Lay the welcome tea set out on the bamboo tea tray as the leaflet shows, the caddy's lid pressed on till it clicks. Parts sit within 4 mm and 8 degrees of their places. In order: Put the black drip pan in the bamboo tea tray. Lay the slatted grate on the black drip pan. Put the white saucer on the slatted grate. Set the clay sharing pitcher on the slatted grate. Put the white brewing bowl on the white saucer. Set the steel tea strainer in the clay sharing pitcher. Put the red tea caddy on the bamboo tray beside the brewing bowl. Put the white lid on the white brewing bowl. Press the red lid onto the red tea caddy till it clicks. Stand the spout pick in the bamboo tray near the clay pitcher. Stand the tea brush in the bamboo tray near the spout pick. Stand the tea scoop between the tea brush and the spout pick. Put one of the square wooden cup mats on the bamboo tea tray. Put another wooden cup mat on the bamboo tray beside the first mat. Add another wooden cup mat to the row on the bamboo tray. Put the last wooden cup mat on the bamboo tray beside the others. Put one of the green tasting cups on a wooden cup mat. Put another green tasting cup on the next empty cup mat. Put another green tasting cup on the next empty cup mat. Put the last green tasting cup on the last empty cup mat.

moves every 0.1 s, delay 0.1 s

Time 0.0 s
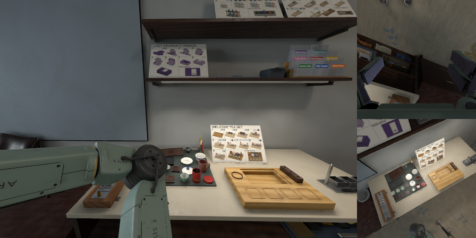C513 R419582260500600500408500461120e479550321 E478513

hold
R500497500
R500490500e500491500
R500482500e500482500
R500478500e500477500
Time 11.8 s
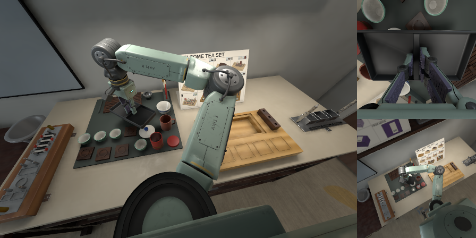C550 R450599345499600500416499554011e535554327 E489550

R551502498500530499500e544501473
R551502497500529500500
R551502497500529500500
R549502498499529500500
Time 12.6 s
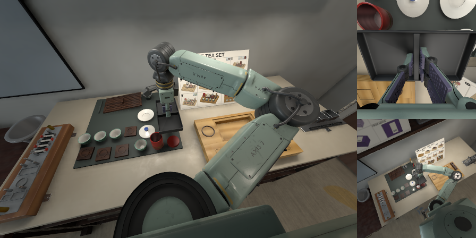C550 R491601344500600500484500599011e567554301 E489550

R549502497500529500500
R550502498500530500500
R549502498500529499500
R551502498500530499500
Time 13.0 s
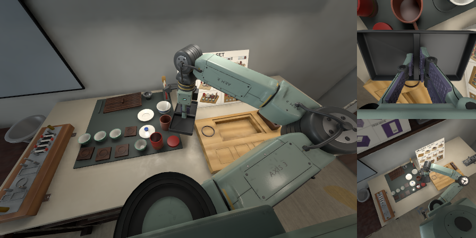C550 R511602343499600501526500596011e577555286 E489550

R551502497500529500500
R553503497500529500500
R554503497500529499500
R556503498499529499500
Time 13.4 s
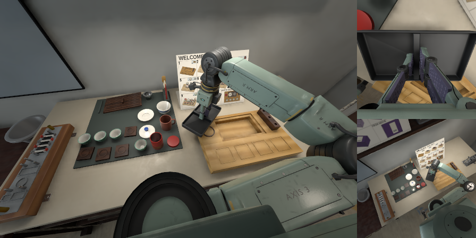C550 R532603342499600501563500578011e583555270 E489550

R557502497500528499500
R558503497500527500500
R558503497500525499500
R557505498500524499500
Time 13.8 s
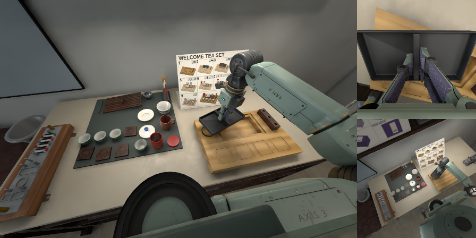C550 R556604341500600500588500547011e586555258 E489550

R551511498500520499500
R544517498500516499500
R527520498500509500500
R514518499500504499500
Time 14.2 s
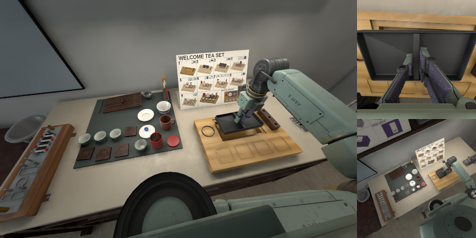C550 R576609340500600500597500522011e587557252 E489550

R504511500
R500504501
hold
hold
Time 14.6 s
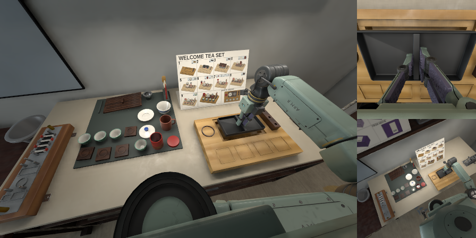C550 R578614340501600500598499521011e588560251 E489550

R499508500
R500516500
R500522500
R500521500
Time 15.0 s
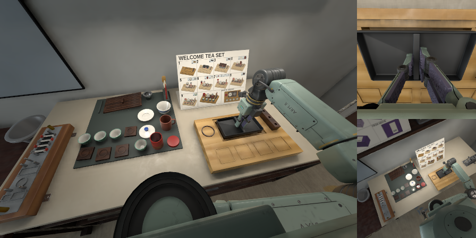C550 R578618340501600500598499521011e588561251 E489550

R499517500
R500512500
R500506500
R500502500
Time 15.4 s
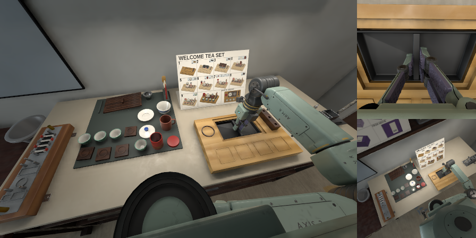C550 R578624340501600500598499521011e588565251 E489550

hold
hold
R500500500
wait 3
R500500500500500500514
hold
hold
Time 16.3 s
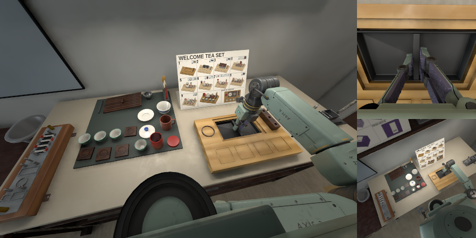C550 R578624340501600500598499521011e588565250 E489550

hold
hold
hold
R500496500
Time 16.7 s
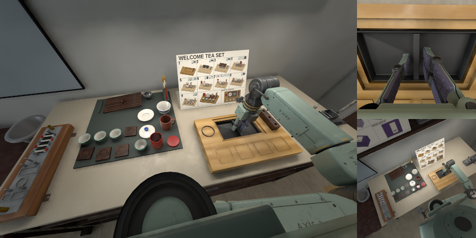C550 R578624340501600500598499521026e588565250 E489550

R500486500
R495476501
R485470504
R471472509500500500508
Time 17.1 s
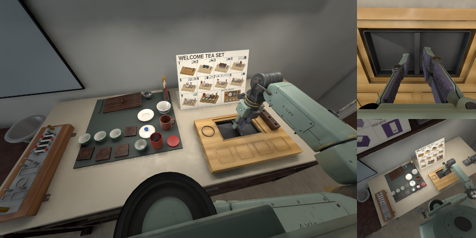C550 R576618340501600500598499521026e588562251 E489550

R458480514
R448488516
R444495517
R443497517
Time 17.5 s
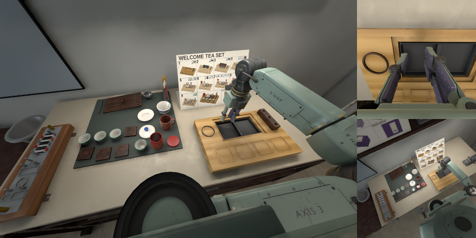C550 R558610346501600500598499521033e586557258 E489550

R444498517500500500500
R445497517
R445497517501499499500
R444498518
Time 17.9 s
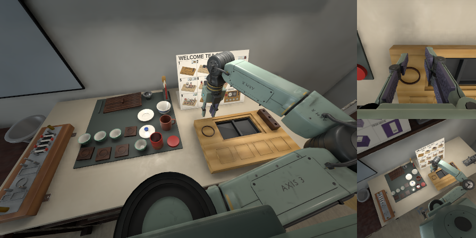C550 R536609353502600500598498521034e582553273 E489550

R444498517
R444498518500500500500
R444497517
R443497518
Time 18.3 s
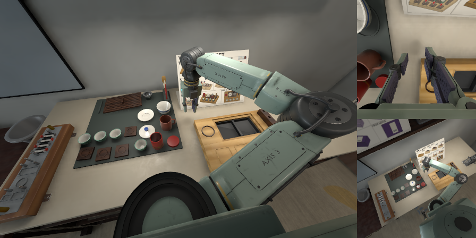C550 R512608360503600500598497522034e573550290 E489550

R445497517501500500500
R445498517501499500500
R445498517
R444497517501499499500
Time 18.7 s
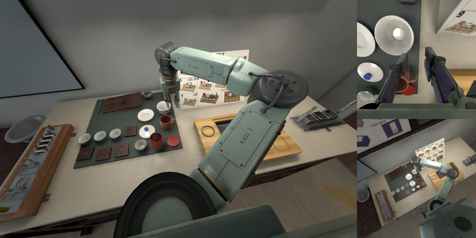C550 R489607367503600501597497523034e559547307 E489550

R445497517e457501533
R443497517
R444498517
R444498517
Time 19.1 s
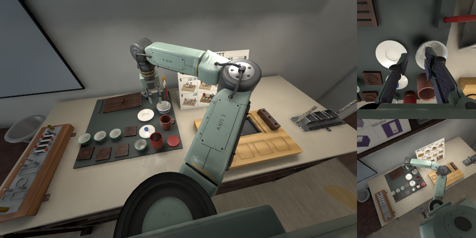C550 R467606373505600501597495523033e541547321 E489550

R444497518501500499500
R444497518
R444497518
R445498517501499500500
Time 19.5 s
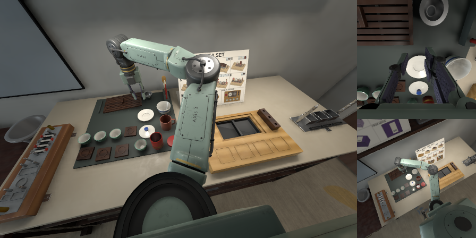C550 R444605380506600501597494523033e519548330 E489550

R444499518
R446502517
R451509516
R462514513
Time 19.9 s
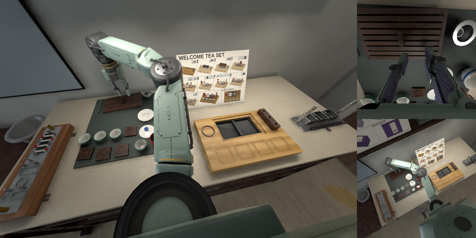C550 R421605386506600500597494524033e493551333 E489550

R477519508
R490517504
R499510503
R501503501501500500500
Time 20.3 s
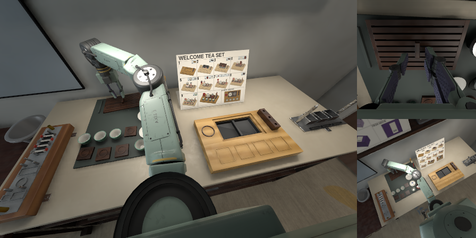C550 R412612389506600501597494524033e479557333 E489550

hold
hold
R501506501
R501513501
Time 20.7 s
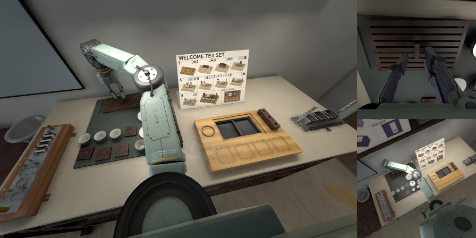C550 R412612389506600502597494524033e480557333 E489550

R501518501
R501518500
R501516500
R501512500
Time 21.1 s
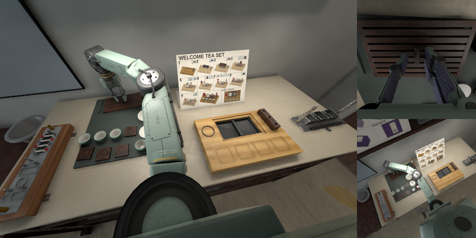C550 R413619389506600502597494524033e481560334 E489550

hold
R501502500
hold
R500500500500499500466
hold
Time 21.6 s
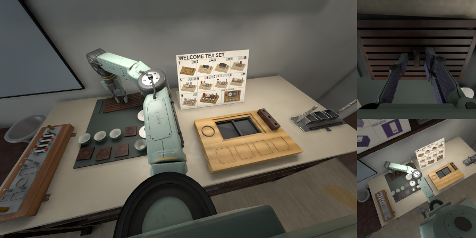C550 R413621390506600502597494524033e482561334 E489550

R500500500500500500500
hold
hold
hold
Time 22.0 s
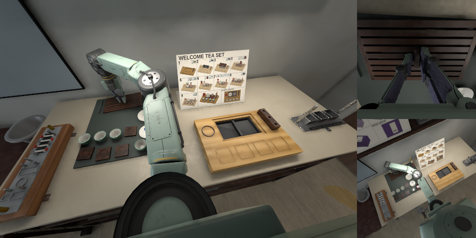C550 R413621390506600502597494524012e482561334 E489550

hold
hold
hold
hold
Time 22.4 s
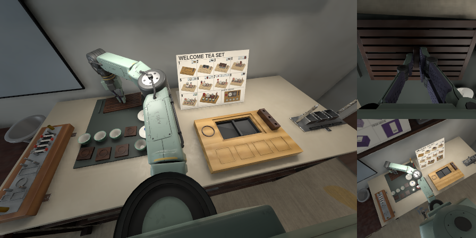C550 R413621390506600502597494524011e482561334 E489550

R500490500
R500479500
R501465498
R504460494
R515463483
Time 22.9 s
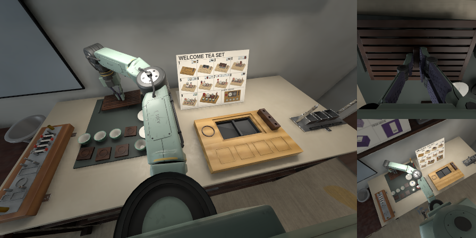C550 R413614389506600502597494524011e481557333 E489550

R527472473
R536483466
R541490463
R545496464
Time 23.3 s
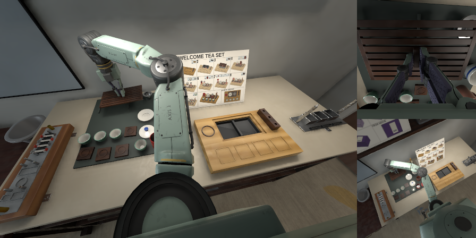C550 R422602380506600503597494524011e497548333 E489550

R547498467498501501500
R548500470
R551500472
R551499475
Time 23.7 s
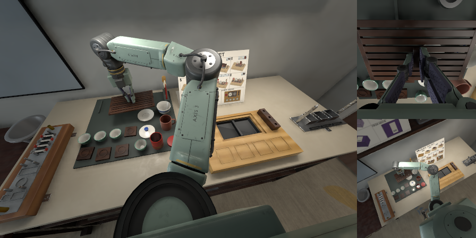C550 R442601366505600503597495523011e521543328 E489550

R553499478
R554499481499500501500
R555499483e549505471
R557499485
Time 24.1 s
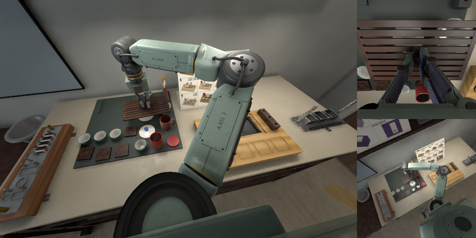C550 R463601357504600502597496523011e542542318 E489550

R556500488498501500500
R557500490
R557499491
R557499492500500501500
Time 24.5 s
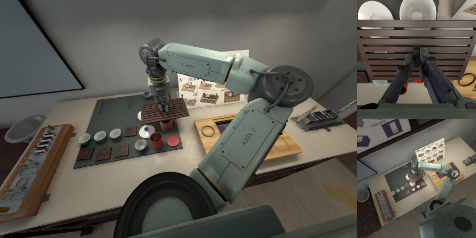C550 R486601352503600501597497522011e561545304 E489550

R557499493
R557499494
R557499494499501500500
R557499495
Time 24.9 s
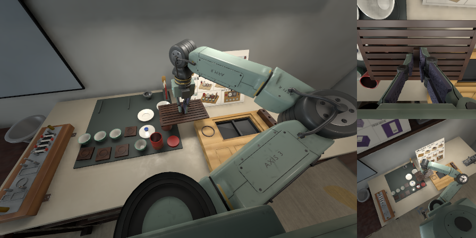C550 R509600349502600501597498522011e574548288 E489550

R557499495
R557499495500500500500
R556499494
R556499494500501500500
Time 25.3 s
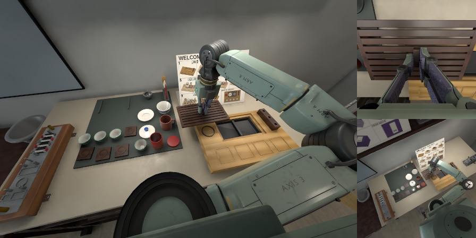C550 R532600347501600501598499522011e582552273 E489550

R555499493
R557499492500500500500e505500471
R556500490500500500500e503495470
R554503489e502497475
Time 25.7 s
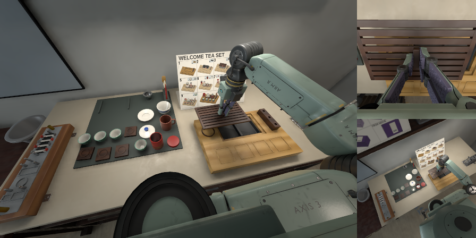C550 R556600345500600501598500521011e585555260 E489550

R551508488500501500500
R536519491
R521527494
R508527498
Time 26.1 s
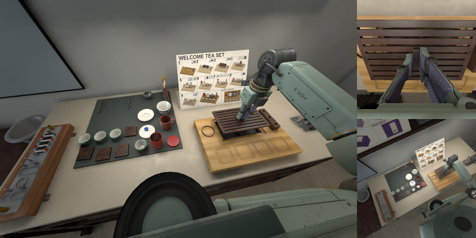C550 R576603340499600501598501520011e587556251 E489550

R502521499
R499512500
hold
hold
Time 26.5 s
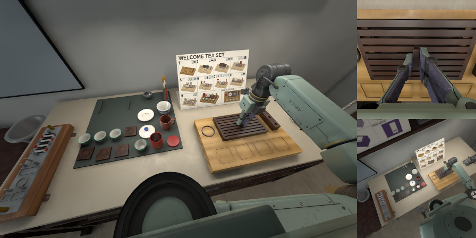C550 R578613340500600500598500521011e588561250 E489550

R500499500
R500500500
R500505501
R499511501
R499512501
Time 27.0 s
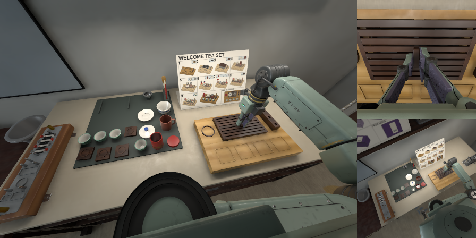C550 R578614340500600500598500520011e588561250 E489550

R500510500
hold
hold
R500500500
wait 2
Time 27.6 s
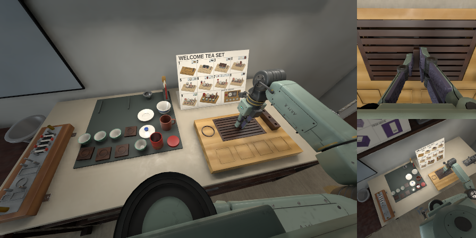C550 R577617340500600501598500521011e588563250 E489550

hold
R500500500500500500514
hold
hold
hold
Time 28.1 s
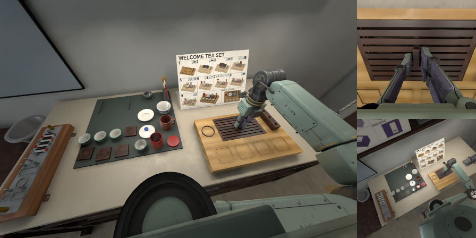C550 R577617340500600501598500521022e588563250 E489550

R500499500
R500491500
R500480500500500500540
R496473502500499500540
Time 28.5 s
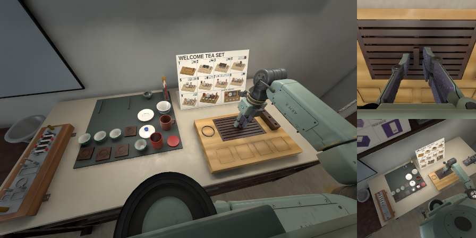C550 R577615340500600501598500521026e588562250 E489550

R489474505500498500540
R475480511500495500540
R461488517500492500540
R451496520499490500540
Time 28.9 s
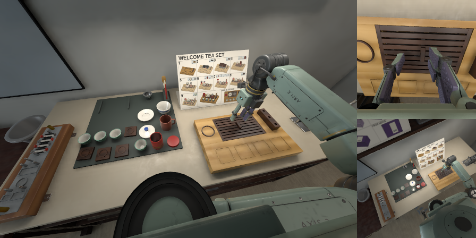C550 R571605343500600501597500525053e587557253 E489550

R446500520499488500540
R444501519500487501538
R443500519500486501500
R444500517500485500500
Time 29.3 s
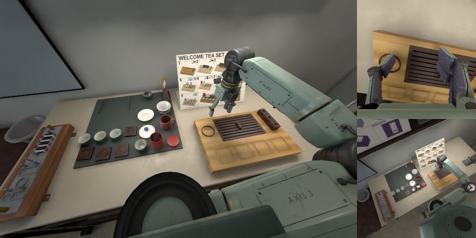C550 R548605351500600500591500541088e584555267 E489550

R443501516500484500500
R443501514501484501500
R442501513500483501500
R443501511500483500500
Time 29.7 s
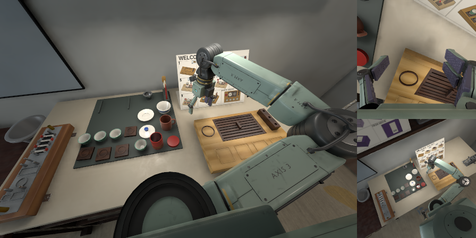C550 R525605357500600500580500561104e579554282 E489550

R441501511500483500500
R442500509501484501500
R442500508501484501500
R441500506500484501500
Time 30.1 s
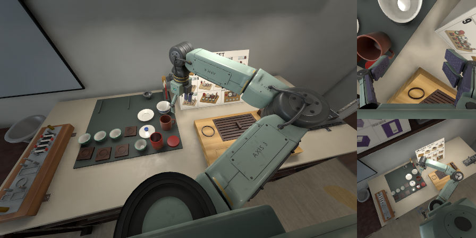C550 R501605361500600500563500578104e569553299 E489550

R441501505500485500500
R441501503500486500500
R441501502501486500500
R442503501500487501500
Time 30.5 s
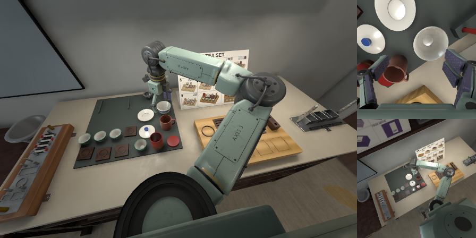C550 R477606363501600499545500589104e555552313 E489550

R444507500500489501500
R457517498500492501500
R472527498
R487529499501498501500
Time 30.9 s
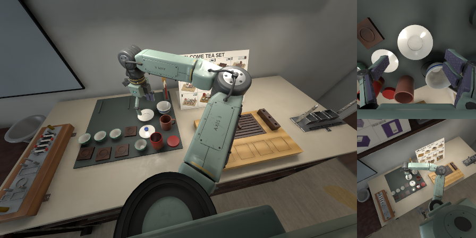C550 R457610362500600499531501595104e539553324 E489550

R495525500
R499515500
R501506500
hold
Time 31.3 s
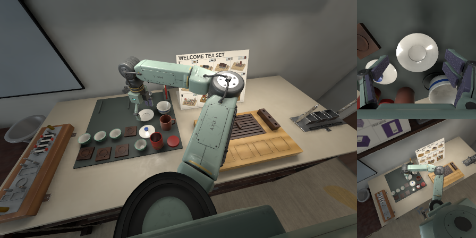C550 R454619362500600500530500595104e537558326 E489550

hold
R500508501
R500516501
R500519500e501512502
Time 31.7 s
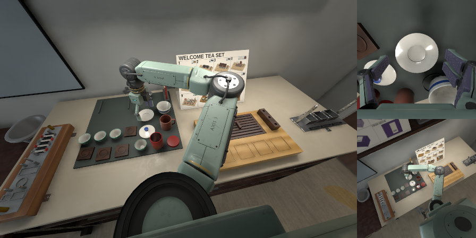C550 R454621362500600500530500595104e538559326 E489550

R500514500e500510502
R501508500e500506501
hold
hold
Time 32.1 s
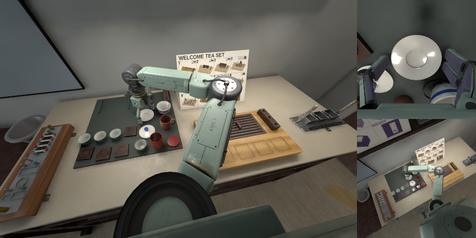C550 R454626362500600500530500595104e538562327 E489550

hold
R500500500500500500478
hold
hold
hold
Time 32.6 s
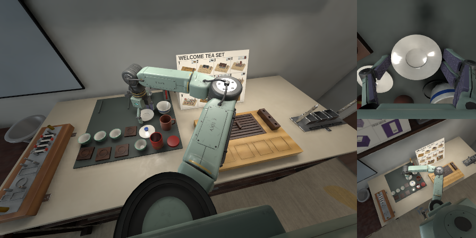C550 R455626362500600500530500595095e538562327 E489550

hold
hold
hold
hold
R500500500500500500490
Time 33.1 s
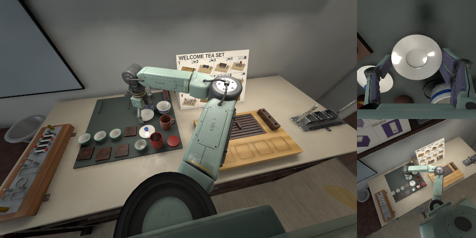C550 R455626362500600500531500595090e538562327 E489550

hold
hold
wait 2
R500490500
R503478499
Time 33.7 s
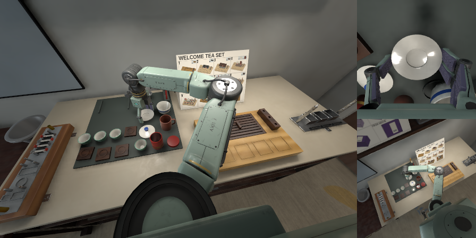C550 R455626362500600500531500595089e538562327 E489550

R512465499
R522460498
R535463497
R545471495
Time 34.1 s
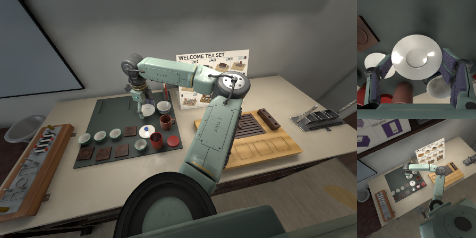C550 R459614362500600501531500595089e542556324 E489550

R554479493
R556487492
R558493491
R556497490
